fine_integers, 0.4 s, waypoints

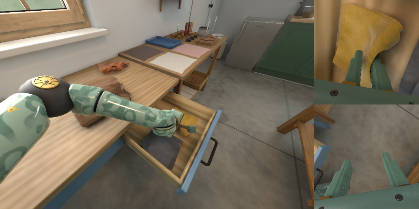R 520 -535 1015, 28 -7 -96, 1 -100 8, 51. L 556 -141 684, 45 -45 -77, -57 52 -63, 16. Base. Head -6 46. Camera 268 -8 1130, 69 -7 -72, -10 -100 0
52005,-53506,101498,30328,321,4305,5063,55621,-14107,68425,-10974,25180,-9116,1572,0,0,0,-995,7980

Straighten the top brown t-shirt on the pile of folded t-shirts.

52005,-53490,101509,30326,322,4306,5063,53570,-11880,71804,-11057,25389,-8710,1572,-3,5,1,-993,7976
